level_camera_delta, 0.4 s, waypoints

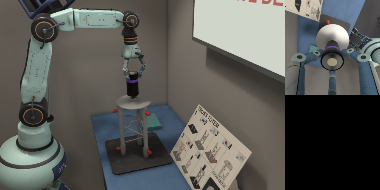R -65 429 1215, -1 100 0, -100 -1 -5, 52, tips 0 -34 146, 29 17 146, -30 17 146. Base. Camera 858, -2 40 92, 100 4 0

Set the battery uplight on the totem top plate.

R501500497500500500485t500512496i484491494m516489494 B500500500
